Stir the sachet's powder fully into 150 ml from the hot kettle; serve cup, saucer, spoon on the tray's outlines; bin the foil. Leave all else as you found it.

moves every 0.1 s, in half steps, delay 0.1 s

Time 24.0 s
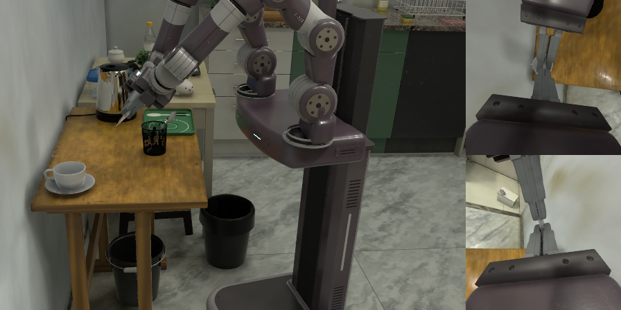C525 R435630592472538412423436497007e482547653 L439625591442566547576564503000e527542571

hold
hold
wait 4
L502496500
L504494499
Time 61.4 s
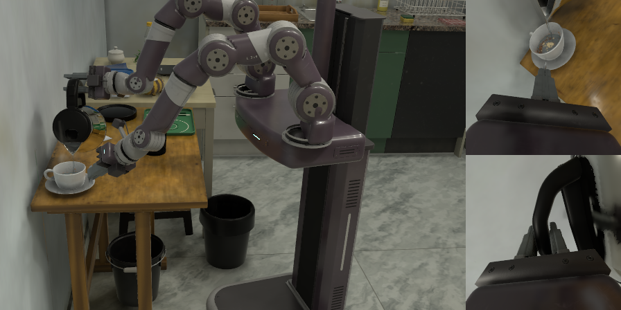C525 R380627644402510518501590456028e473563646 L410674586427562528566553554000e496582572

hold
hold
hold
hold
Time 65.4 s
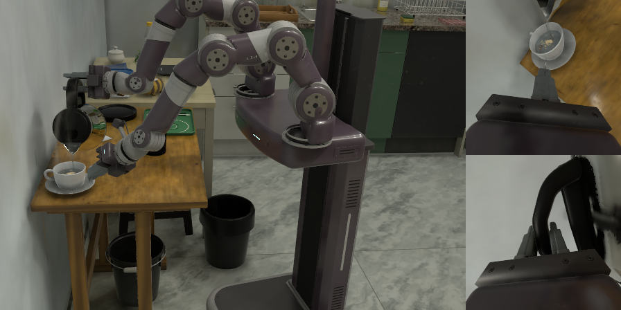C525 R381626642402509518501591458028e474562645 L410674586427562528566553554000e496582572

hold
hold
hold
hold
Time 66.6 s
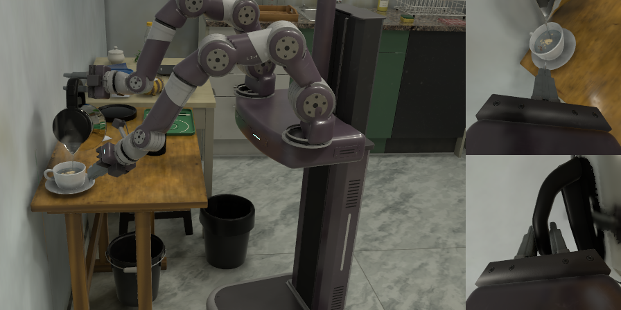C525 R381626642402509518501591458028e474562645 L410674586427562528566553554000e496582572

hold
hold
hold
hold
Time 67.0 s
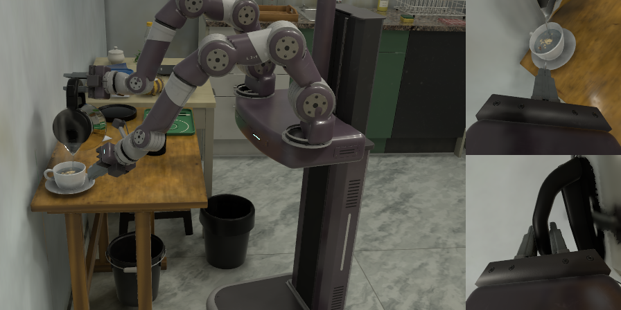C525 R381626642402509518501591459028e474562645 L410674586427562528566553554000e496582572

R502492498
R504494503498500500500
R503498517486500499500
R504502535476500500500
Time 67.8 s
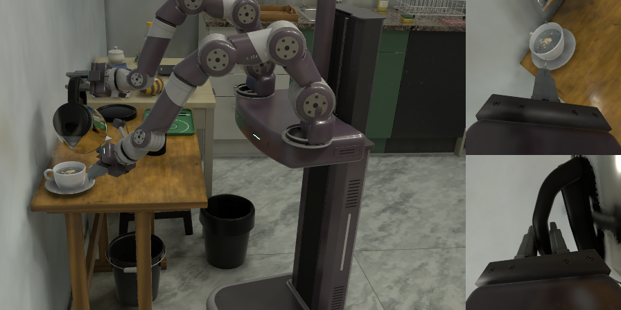C525 R380628650402514516502581442028e474561651 L410674586427562528566553554000e496582572

R502510531470502498500
R501508527472502499500
R503506517482500499500
R505496507492500501500
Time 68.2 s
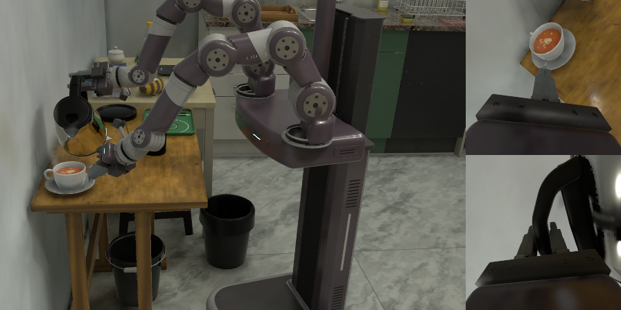C525 R380631657403519513503566425028e473561656 L410674586427562528566553554000e496582572

hold
R505492497
hold
hold
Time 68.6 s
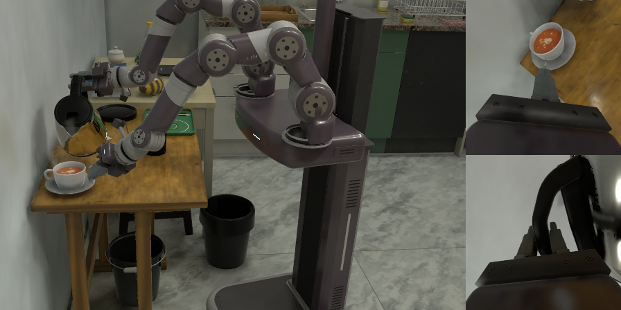C525 R380631658403519513503565424028e473561657 L410674586427562528566553554000e496582572

hold
hold
hold
hold
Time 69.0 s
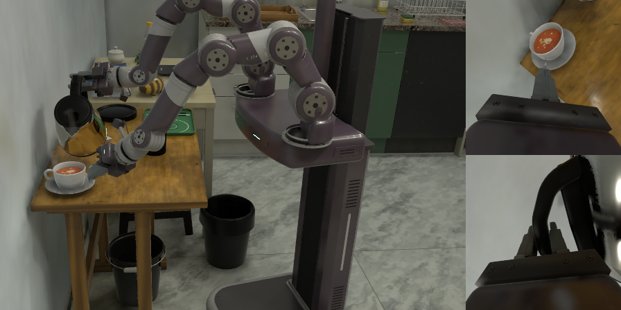C525 R380631658403519513503565424028e473561657 L410674586427562528566553554000e496582572

hold
hold
hold
hold
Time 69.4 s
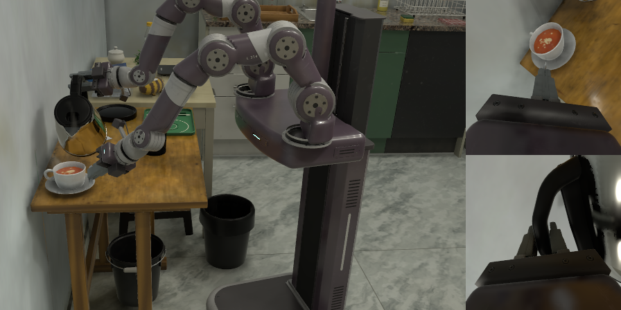C525 R380631658403519513503565424028e473561657 L410674586427562528566553554000e496582572

hold
hold
hold
hold
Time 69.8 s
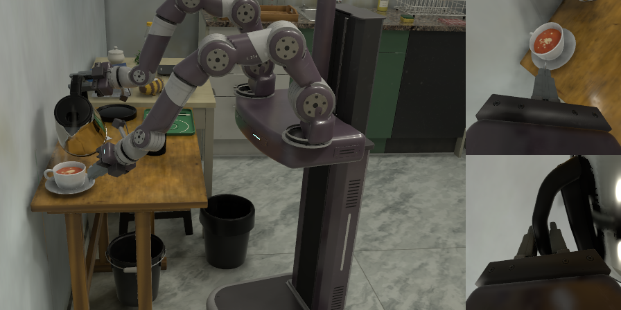C525 R380631658403519513503565424028e473561657 L410674586427562528566553554000e496582572

hold
hold
hold
hold
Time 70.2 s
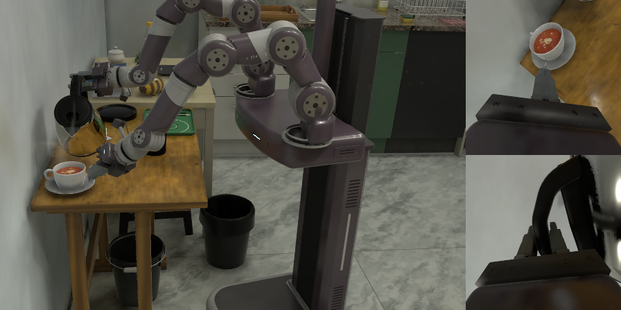C525 R380631658403519513503565424028e473561657 L410674586427562528566553554000e496582572

hold
hold
hold
hold
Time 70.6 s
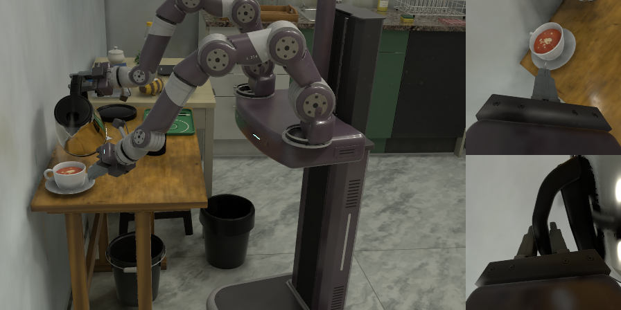C525 R380631658403519513503565424028e473561657 L410674586427562528566553554000e496582572

hold
hold
hold
hold
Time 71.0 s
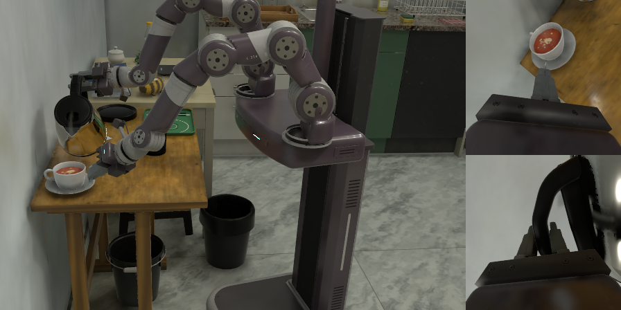C525 R380631658403519513503565424028e473561657 L410674586427562528566553554000e496582572

hold
hold
hold
hold
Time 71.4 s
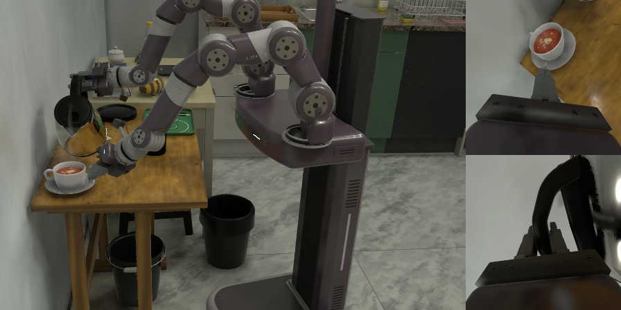C525 R380631658403519513503565424028e473561657 L410674586427562528566553554000e496582572

hold
hold
hold
hold
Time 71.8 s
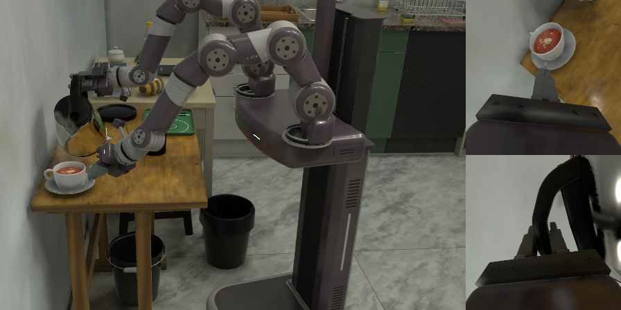C525 R380631658403519513503565424028e473561657 L410674586427562528566553554000e496582572

hold
hold
hold
hold
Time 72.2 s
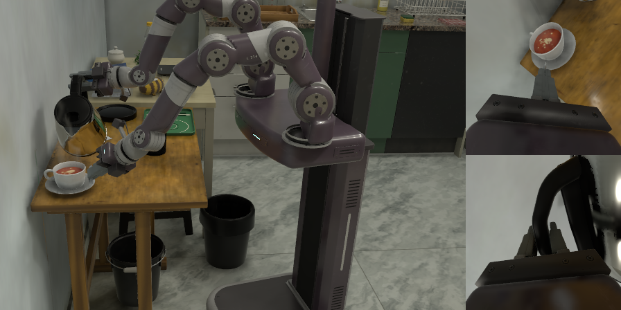C525 R380631658403519513503565424028e473561657 L410674586427562528566553554000e496582572

hold
hold
hold
hold
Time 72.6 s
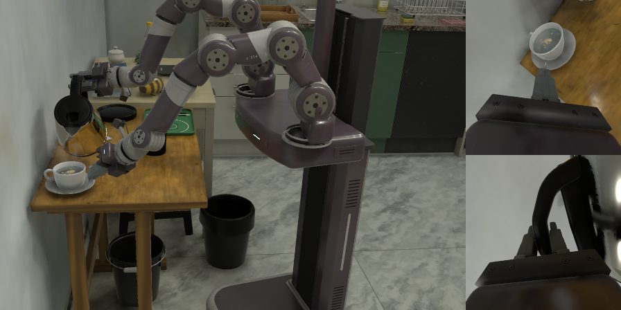C525 R380631658403519513503565424028e473561657 L410674586427562528566553554000e496582572

R504498503490502500500e502498500 L523488496e505482497
R502504509482502501500 L545478496
R503508515472502499500 L566466494
R505514519468502498500 L580460494
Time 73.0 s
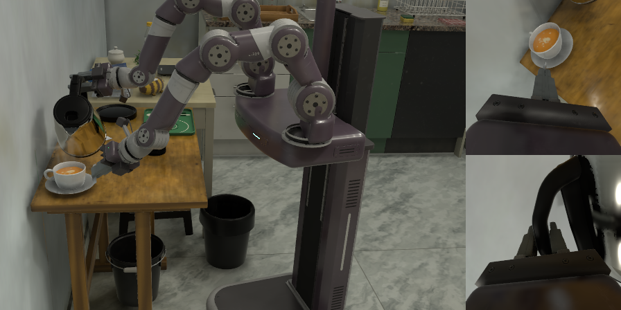C525 R380632659403519512502561421028e473562657 L414672586427562528566553554000e498579572

R504516521464502499500 L593454493
R504520525459502501500 L599452490
R504520525457502500500 L602452476500496500500
R505518525457504500500 L599456461500490498500
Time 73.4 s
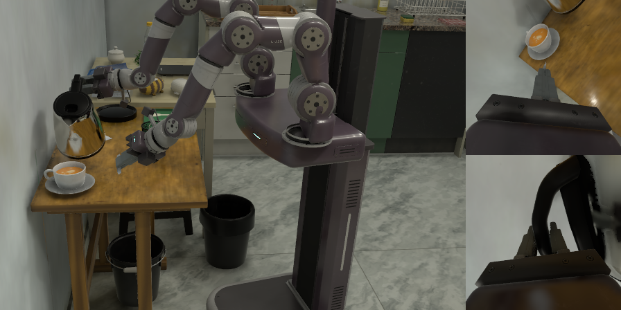C525 R379637664403522508501540408028e471564661 L432663585427562528565553554000e511567571

R506512534462504499500 L587464439502484498500
R508504544465504500500 L571474415502478500500
R515498564473508501500 L554486396500472500500
R523492584479514502500 L539492385498468498500
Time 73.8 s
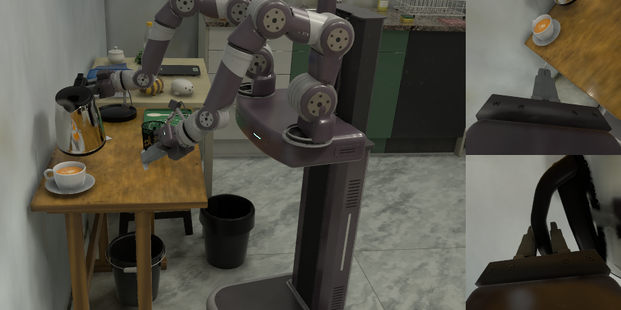C525 R380641673403525505499514401030e470566670 L452654569423561518557553563000e528557567

R526490592483518503500 L532496382500466498500
R526492592483518505500 L528498379500466500500
R524496590483516505500 L525500389498468500500
R524498592483516503500 L523500396498470500500
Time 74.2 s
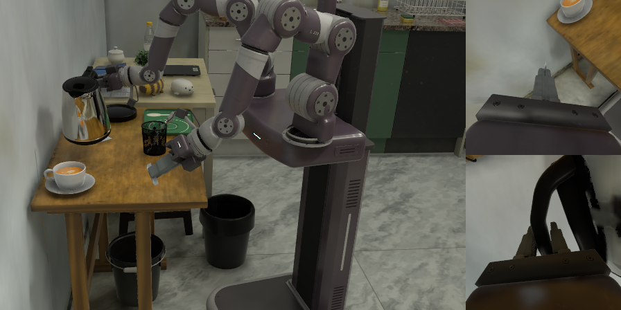C525 R384641690404523512489507401030e472566676 L457654548421562503544552573000e531556562

R524498592483516503500 L520498414500474500500
R526498592485514503500 L519498432500478500500
R526498590485512503500 L513500452498484500500
R526500590485514503500 L510500467498490500500
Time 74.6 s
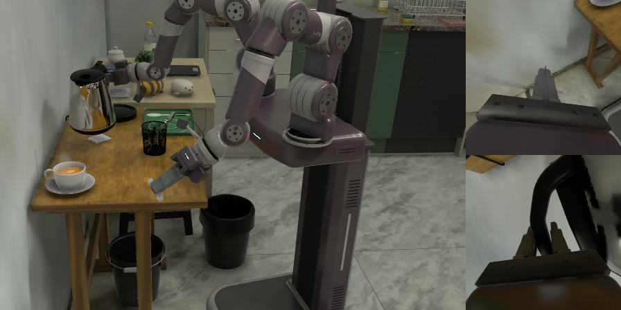C525 R388642710405523521479500402030e474567686 L461654530422562489530552580000e533557557

R524500592485514503500 L508498481
R524502590485512505500
R524500590485512505500
R526502588483514503500
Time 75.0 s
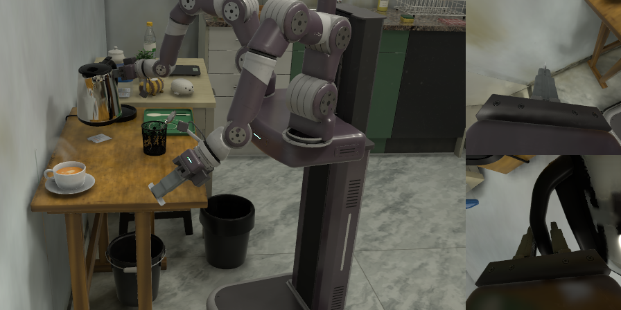C525 R392643731407523527471494405031e476570696 L462654526423562485527553581000e533557556

R526502588483514503500
R526504590485514505500
R526506590485514505500
R524506590483514505500
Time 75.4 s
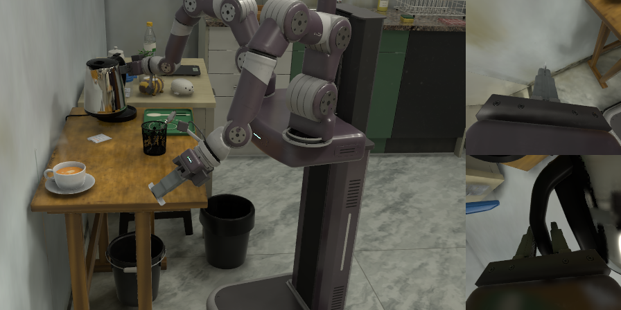C525 R397646750409524535462488408031e478573706 L462654526423562485527553581000e533557556

R524508588482514507500
R525510586482516507500
R524512580482516507500
R522510569482516507500
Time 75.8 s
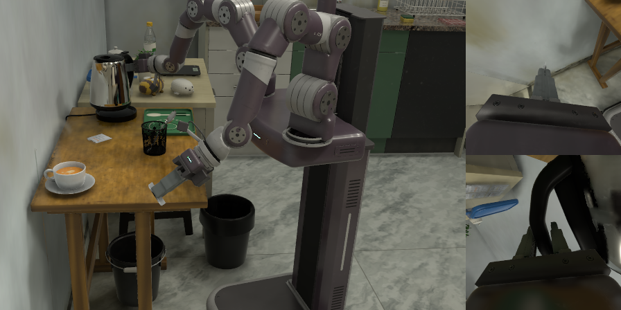C525 R401649770413525542453481414031e480579715 L462654526423562485527553581000e533557556

R518512554485512505500
R515510541487508506500
R510510524
R506506511
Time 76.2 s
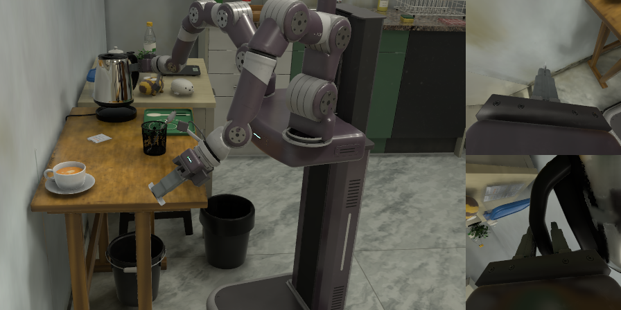C525 R404654785417526548446475420032e481586721 L462654526423562485527553581000e533557556

R504500501
hold
hold
hold
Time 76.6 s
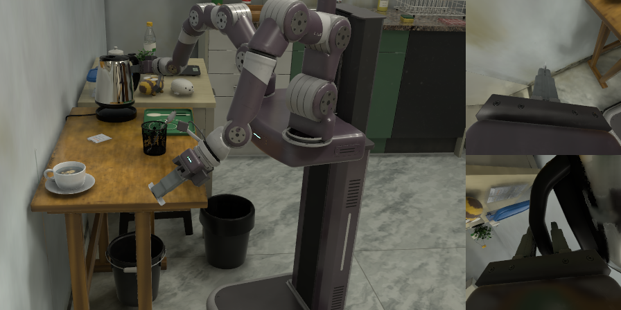C525 R405655786417526548446475420032e481587721 L462654526423562485527553581000e533557556

hold
R503492496493502505500 L502500498
R501492494
hold
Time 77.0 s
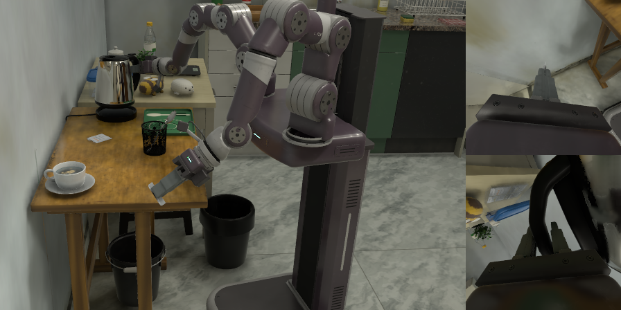C525 R405655786417526549445475420032e481587721 L462654526423562485527553581000e533557556

hold
hold
R506504499498498502500
R506516499502496498500
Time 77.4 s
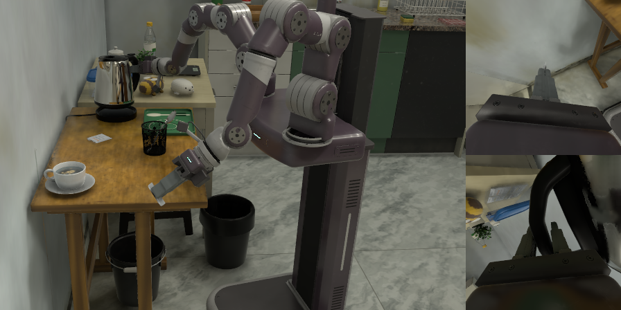C525 R404655785417526549445475420032e481587721 L462654526423562485527553581000e533557556

R506524499502496500500
R504518499500498502500
R503510496502498498500
R501500494507496495500
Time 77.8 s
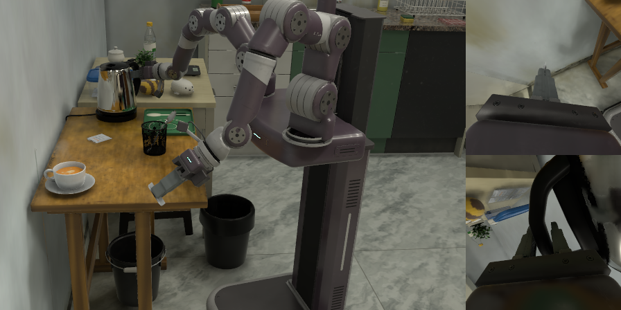C525 R405661786417526549446482418032e481592722 L462654526423562485527553581000e533557556

R501498494512494492500 L503500496
R501498494514494490500
R501498494514494490500
R501496494512496492500
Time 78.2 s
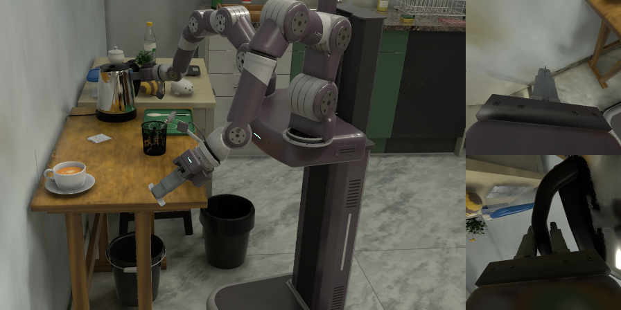C525 R405662786416526548449493414028e481593722 L462654526423562485527553581000e533557556

hold
hold
hold
hold
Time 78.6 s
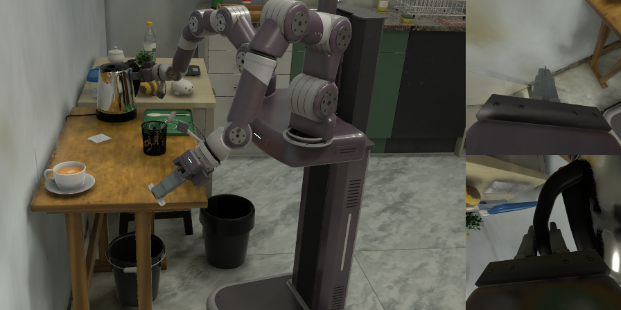C525 R405661785416526548450499414028e481593722 L462654526423562485526553581000e533557556

hold
hold
hold
hold
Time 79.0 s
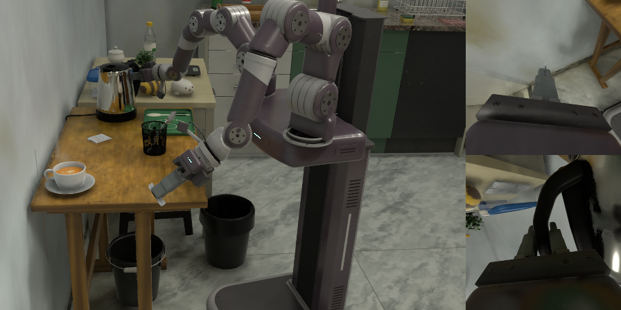C525 R405661785416526548450498414028e481593722 L462654526423562485526553581000e533557556

hold
hold
hold
hold
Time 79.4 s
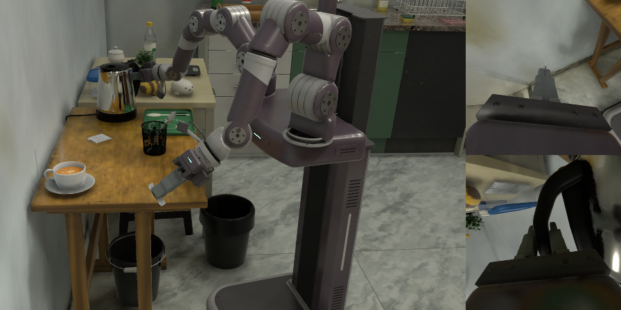C525 R405661785416526548450498413028e481593722 L462654526423562485526553581000e533557556

hold
hold
hold
hold
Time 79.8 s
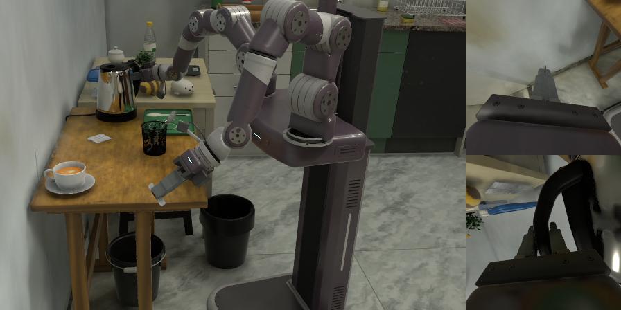C525 R405661785416526548450498413028e481593722 L462654526423562485526553581000e533557556

hold
hold
hold
hold
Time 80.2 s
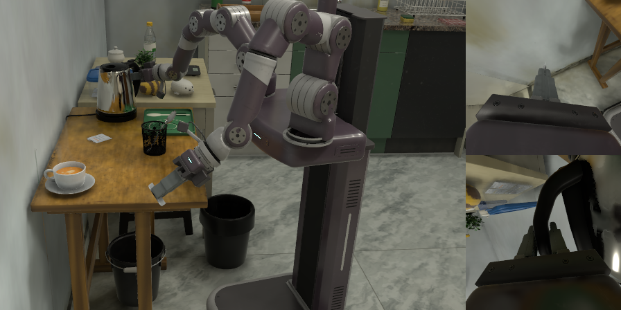C525 R405661785416526548450498413028e481593722 L462654526423562485526553581000e533557556

hold
hold
hold
hold
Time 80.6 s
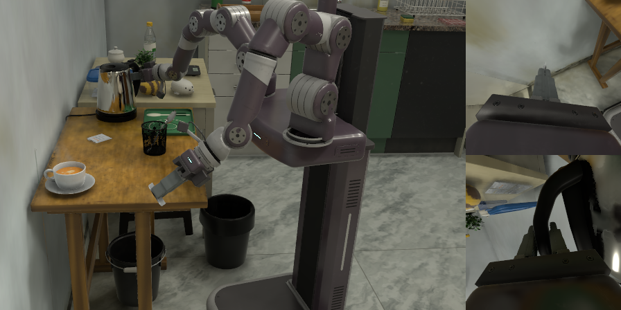C525 R405661785416526548450498413028e481593722 L462654526423562485526553581000e533557556

hold
hold
hold
hold
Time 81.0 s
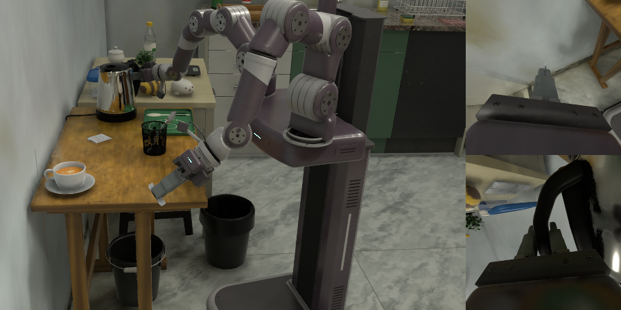C525 R405661785416526548450498413028e481593722 L462654526423562485526553581000e533557556

hold
hold
hold
hold
